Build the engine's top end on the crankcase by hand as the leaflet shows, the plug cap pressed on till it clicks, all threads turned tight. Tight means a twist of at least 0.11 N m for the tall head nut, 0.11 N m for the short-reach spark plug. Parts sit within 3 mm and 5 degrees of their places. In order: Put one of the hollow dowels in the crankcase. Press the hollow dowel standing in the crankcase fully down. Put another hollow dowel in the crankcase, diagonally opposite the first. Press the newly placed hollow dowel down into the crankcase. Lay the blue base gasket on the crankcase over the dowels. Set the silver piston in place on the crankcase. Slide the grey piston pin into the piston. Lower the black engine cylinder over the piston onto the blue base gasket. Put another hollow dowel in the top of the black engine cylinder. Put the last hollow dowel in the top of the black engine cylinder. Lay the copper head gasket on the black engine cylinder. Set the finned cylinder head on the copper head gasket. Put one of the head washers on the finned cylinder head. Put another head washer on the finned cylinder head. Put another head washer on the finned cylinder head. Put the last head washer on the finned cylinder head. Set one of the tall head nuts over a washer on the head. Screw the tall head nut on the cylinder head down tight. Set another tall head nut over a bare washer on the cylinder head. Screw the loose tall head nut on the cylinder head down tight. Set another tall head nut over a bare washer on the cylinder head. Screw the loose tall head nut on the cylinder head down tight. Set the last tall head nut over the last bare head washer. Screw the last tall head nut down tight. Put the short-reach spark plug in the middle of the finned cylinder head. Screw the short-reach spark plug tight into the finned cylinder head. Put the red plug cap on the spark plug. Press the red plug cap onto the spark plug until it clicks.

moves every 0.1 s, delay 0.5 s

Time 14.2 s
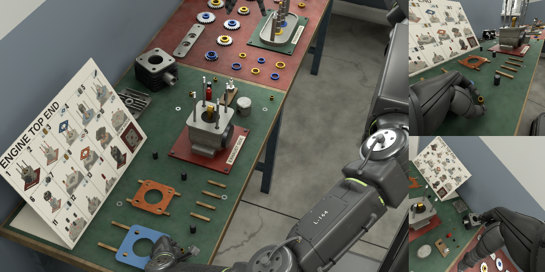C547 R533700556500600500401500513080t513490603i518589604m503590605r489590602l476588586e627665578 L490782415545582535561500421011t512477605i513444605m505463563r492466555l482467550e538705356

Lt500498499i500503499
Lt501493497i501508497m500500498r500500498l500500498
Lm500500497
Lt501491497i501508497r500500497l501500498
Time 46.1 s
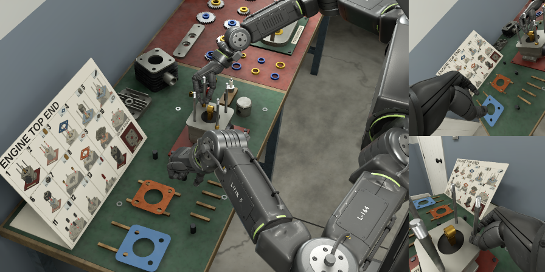C547 R504752521501582443400498495000t513532604i515545605m505537555r491534549l482533544e594694569 L496718422500600500580500440015t513480604i512441605m506464562r492466556l482467550e550675341

R501512507r500501499
Ri503483491
Rt496516492r500501500
hold
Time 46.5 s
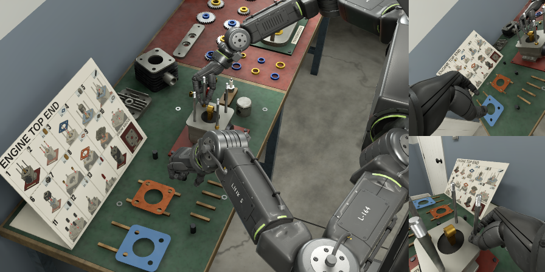C547 R504753521502582442400499495000t516534604i515544604m505538553r492534548l482534543e594695568 L496718422500600500580500440015t513480604i512441605m506464562r492466556l482467550e549675341

hold
R502503508t496508497i501492496
R502498508t499500500i500501500
R502494508t499499500i500501500
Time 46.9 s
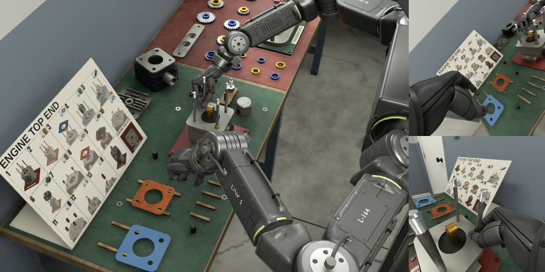C547 R504755520502582442400499495000t521539602i515540603m505538553r492536547l482535542e594696567 L496718422500600500580500440015t513480604i512441605m506464562r492466556l482467550e549675341

R502491508t499499500i500501500
R502491506t498499500i500499499
Rt498500499i500497498
Rt495492500i500505499m500499503r500500501l500499503
R502497500t491487500i499511499r500498505
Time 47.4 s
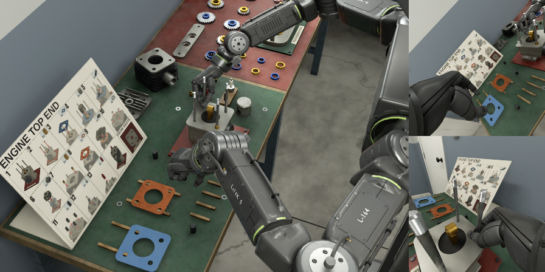C547 R504755520502582443400499495000t522538602i514541603m505538553r492536547l482535542e594696568 L496718422500600500580500440015t513480604i512441605m506464562r492466556l482467550e549675341

Rt490485501i499513500m500499506r500499503l501499505
Rt495492501i499508501m500500504r500499505l501499503
Rt498504501i499500501m500500506r500499505l501499504
hold
